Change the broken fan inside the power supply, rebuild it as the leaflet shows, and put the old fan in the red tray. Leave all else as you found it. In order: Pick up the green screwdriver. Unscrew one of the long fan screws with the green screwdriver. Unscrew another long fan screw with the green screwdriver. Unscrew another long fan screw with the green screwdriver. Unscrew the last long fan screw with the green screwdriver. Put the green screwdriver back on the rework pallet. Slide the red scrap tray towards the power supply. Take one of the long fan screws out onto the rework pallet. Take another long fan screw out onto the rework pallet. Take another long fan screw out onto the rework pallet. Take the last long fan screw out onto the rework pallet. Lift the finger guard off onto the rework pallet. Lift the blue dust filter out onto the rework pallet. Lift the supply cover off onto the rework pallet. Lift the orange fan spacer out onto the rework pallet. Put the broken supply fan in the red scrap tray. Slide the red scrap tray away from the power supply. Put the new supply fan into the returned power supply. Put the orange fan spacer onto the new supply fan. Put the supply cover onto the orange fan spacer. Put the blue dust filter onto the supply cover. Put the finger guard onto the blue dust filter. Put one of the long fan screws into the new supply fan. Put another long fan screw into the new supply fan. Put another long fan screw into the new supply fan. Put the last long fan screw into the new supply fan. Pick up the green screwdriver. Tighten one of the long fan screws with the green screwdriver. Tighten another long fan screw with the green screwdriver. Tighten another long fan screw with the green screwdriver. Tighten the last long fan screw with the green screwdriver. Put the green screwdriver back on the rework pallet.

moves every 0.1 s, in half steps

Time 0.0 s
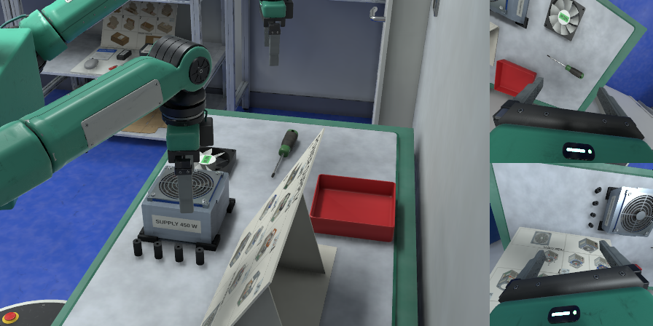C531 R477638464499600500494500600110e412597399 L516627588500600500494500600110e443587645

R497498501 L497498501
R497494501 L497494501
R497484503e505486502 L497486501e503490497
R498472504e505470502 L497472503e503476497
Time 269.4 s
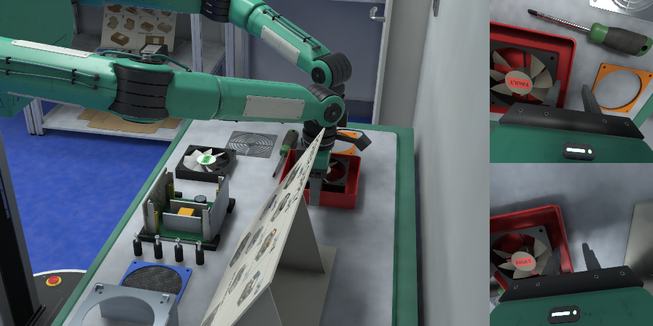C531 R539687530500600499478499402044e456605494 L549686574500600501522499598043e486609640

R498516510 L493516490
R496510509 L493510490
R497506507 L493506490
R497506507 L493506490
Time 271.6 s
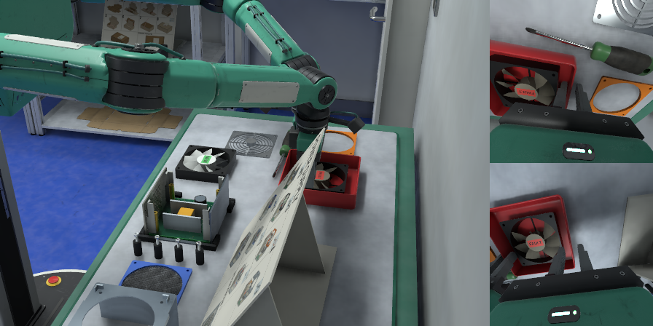C531 R535678532501600500479500402026e455598486 L542688574519598496522500598018e484607654

R401498525e483470446 L485494500e499502513
R398498526 L494496499499500497482
R395498527
R397496528
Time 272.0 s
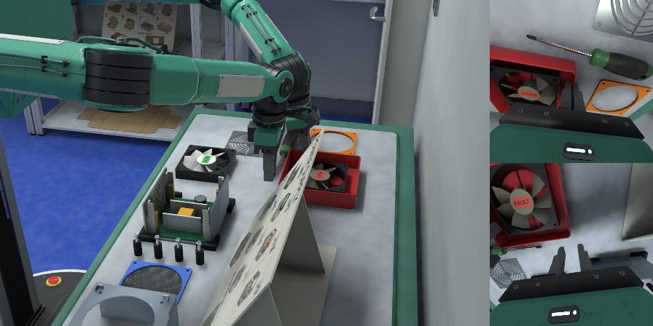C531 R514678538501600500479500402026e450591474 L540687574525597495522500598003e484607657

R395498527
R398500526
R397500528499498502500
R400500527
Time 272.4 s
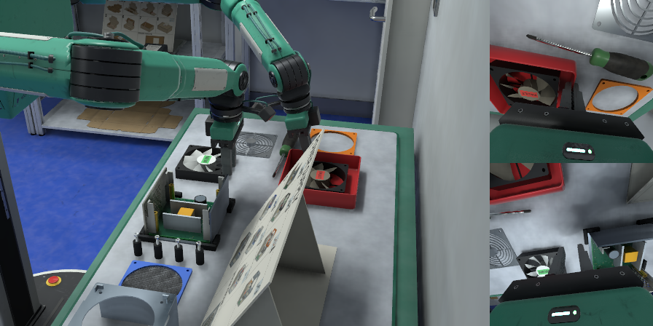C531 R489678544501600500479500402026e448587469 L540687574525597494522500598002e484607657

R405504525e499494497
R418510522e501496503
R450526515
R482536505
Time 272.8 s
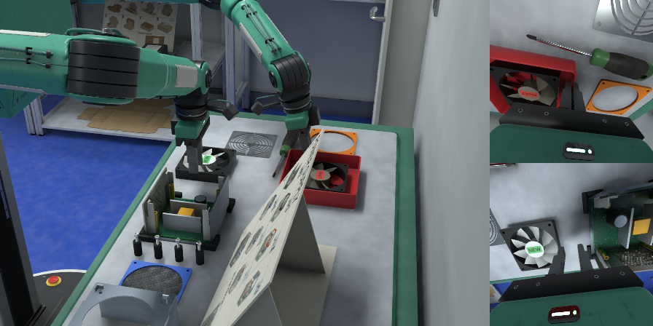C531 R473680549501600499480500402026e448587469 L540687574525597495522500598002e484607657

R497524501502500501500
hold
hold
R496498498
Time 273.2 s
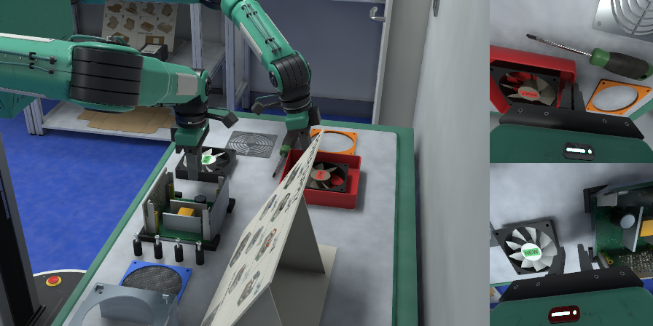C531 R473684549500600500480500402026e448589469 L540687574525597494522500598002e484607657

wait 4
L496496498
hold
L496496498
L496496498
hold
hold
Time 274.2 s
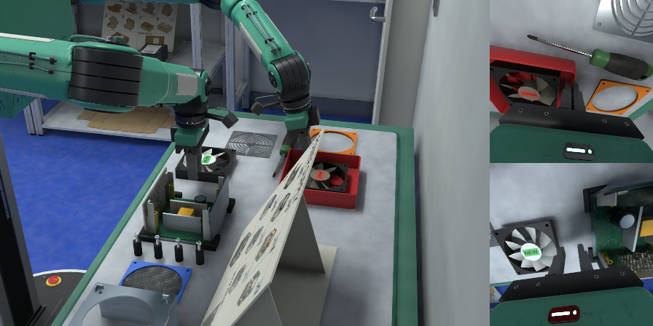C531 R473684549500600500480500402026e448589469 L540687574525597495521500598002e484606657

L506494481
L515494461
L522494446
L526496442e507506431
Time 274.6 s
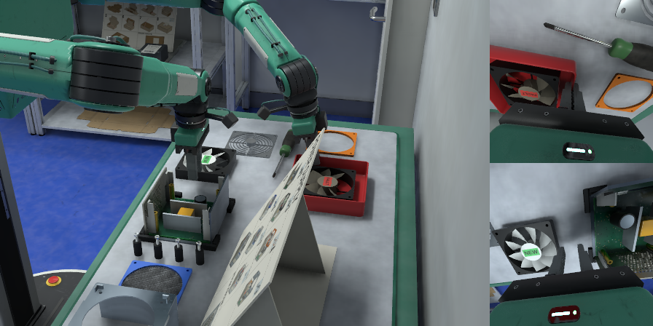C531 R473684549500600500480500402026e448589469 L544687566525597495521500598002e485608649

L528496438e504508423
L527494440e502510422
L527496440
L526496442
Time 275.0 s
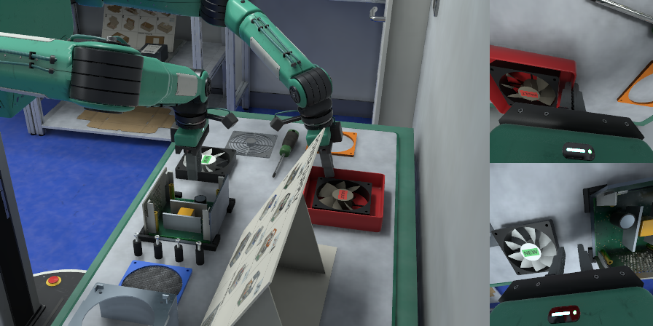C531 R472684549500600500480500402026e448589469 L550687554525597495521499598002e486609632

L520496450
L515498463
L508498482
hold
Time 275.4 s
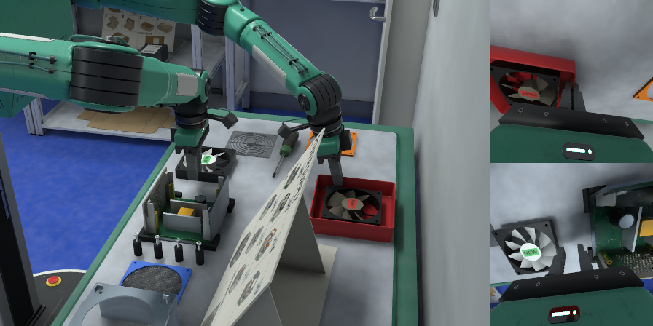C531 R473684549500600500480500402026e448589469 L554687545525597495522500598002e484611621

hold
hold
hold
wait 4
L497498501500500500517
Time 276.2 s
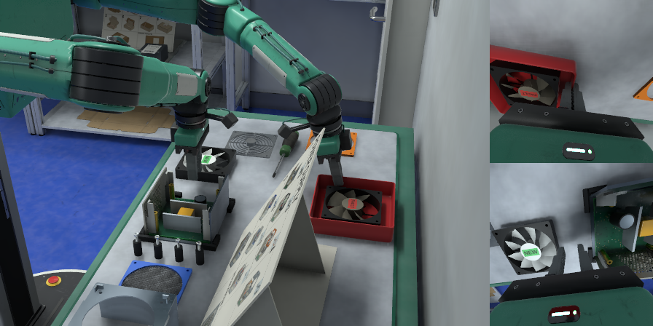C531 R473684549500600500480500402026e448589469 L554687545525597495522500598002e484611621

hold
hold
hold
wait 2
L497484501
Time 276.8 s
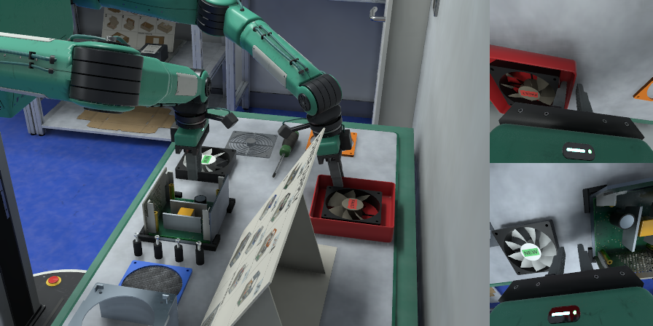C531 R473684549500600500480500402026e448589469 L554687545525597495522500598019e484611621

L497462501
L491448509
L484446521501500503500e507468529
L471460544501500507503e507472547
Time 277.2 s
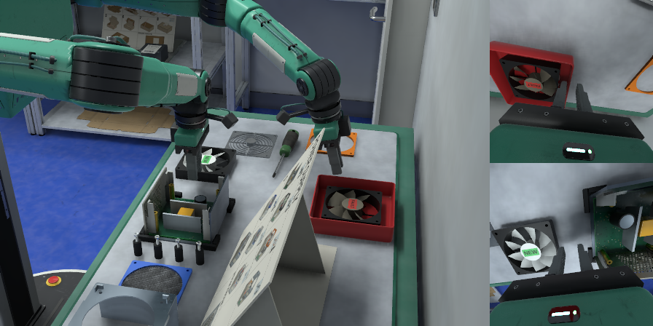C531 R473684549500600500480500402026e448589469 L553679547525597495522500598019e486605626

L452480568502500514500e505484572
L442494586503498517500e501494586
L440500589503498519500e495498588
L437498586503500519500e493496583
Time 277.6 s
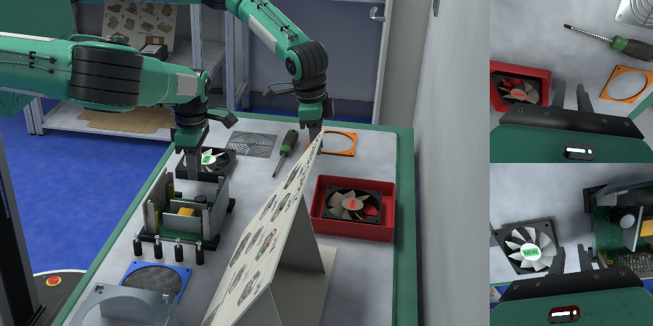C531 R473684549500600500480500402026e448589469 L541675564514599497521500598022e486602645

L432498581503500517500
L428498573504498515503
L424496562503498512500
L415500552502500510500e481496562
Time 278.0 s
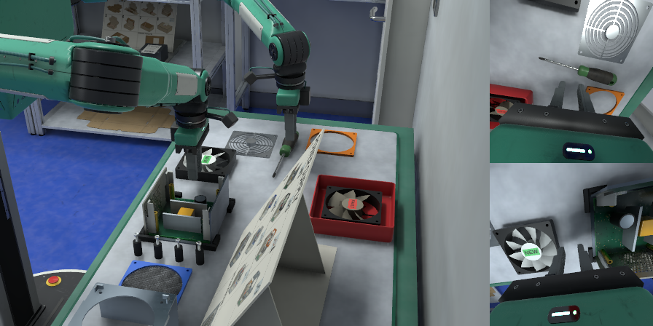C531 R473684549500600500480500402026e448589469 L526675580504600499520500598025e483601663

L409502540501500507500e482496555
L404502529502500505500e483498547
L400504523e484504541
L398500517e484502536
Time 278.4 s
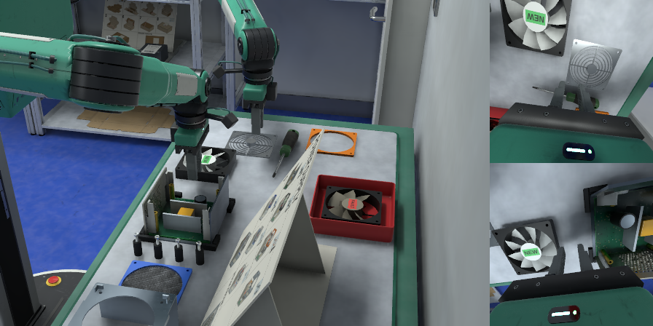C531 R472684549500600500480500402026e448589469 L509675587501600500521500598025e479600675

L393502518e484502536
L400504516e486502531
L413510513
L437522509
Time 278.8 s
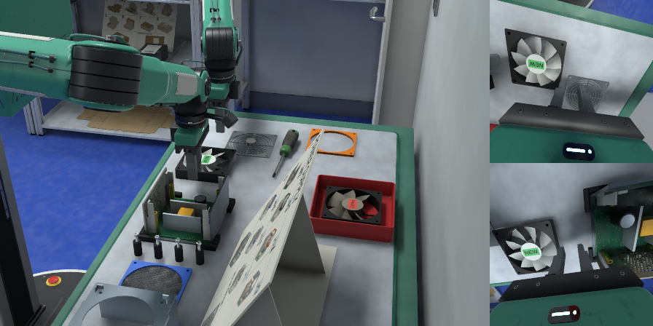C531 R472684549500600500480500402026e448589469 L485677592501600500521500598025e475601682

L470536504
L492532499
L498516499
L498502499
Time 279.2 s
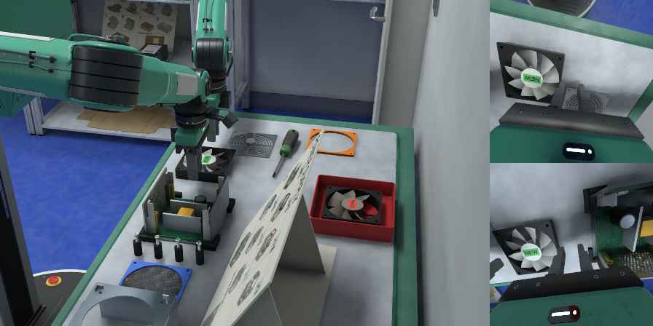C531 R473684549500600500480500402026e448589469 L482683592500600500520500598025e475604682

hold
hold
hold
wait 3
L499498497
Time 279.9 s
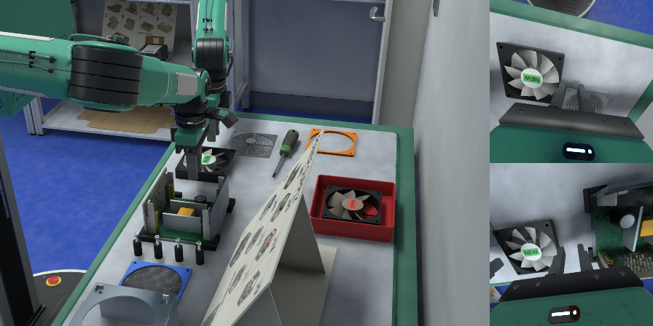C531 R473684549500600500480500402026e448589469 L482683592500600500521500598025e475604682

hold
R498498499
hold
hold
R499514502500502500500 L503514503
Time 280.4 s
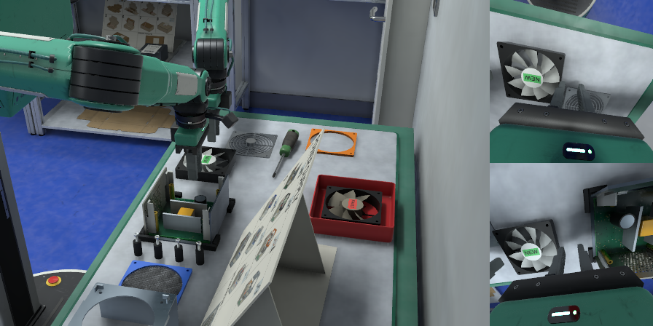C531 R473684549500600500480500402026e448589469 L482683592500600500521500598025e475604682

R501528503 L508528506500502500500
R499534502500502500500 L506534505
R500530500 L500532500
R498516499 L496518498
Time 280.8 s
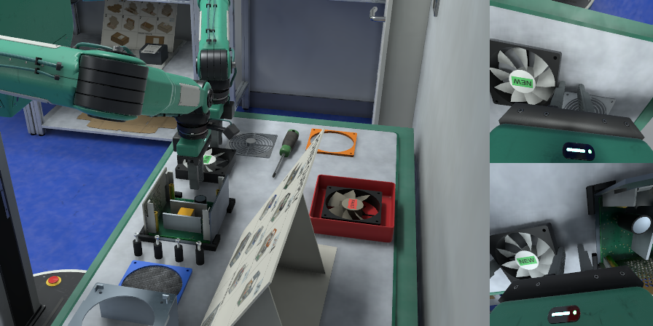C531 R473691550500600500478500402026e449593471 L483691593500600500521500598025e475608682

R496504498500500500519 L496504498498500499520
R496500498500498500500 L498498499
L498498499500498500500
L497498492500500500500
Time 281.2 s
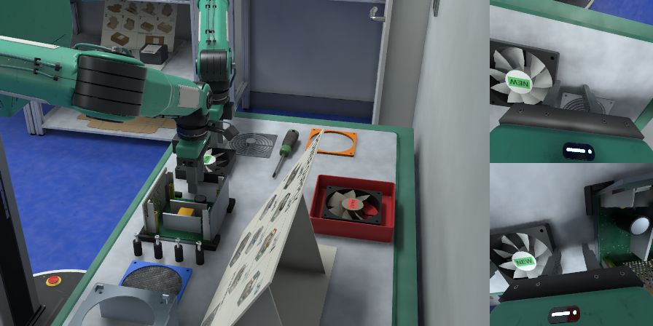C531 R473692549500600499479499402043e449594471 L483691594500600500521500598044e474608682

hold
L497498492498502499500
hold
hold
R499472506 L497472492e503484497
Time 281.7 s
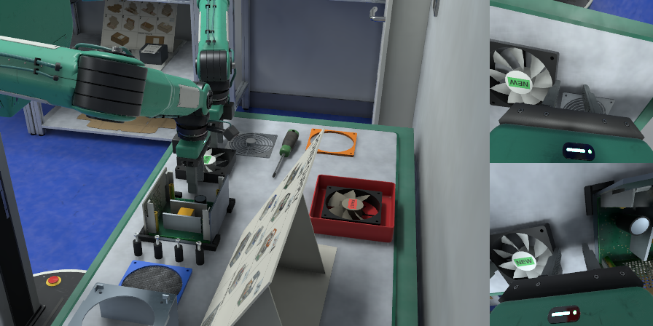C531 R473692549500600499479499402043e449594471 L483691594500600501522499598044e474608682

R498444505 L497444492e504466502
R498418505 L497418492
R497408503 L493408490
R496412494503500499500 L494412480
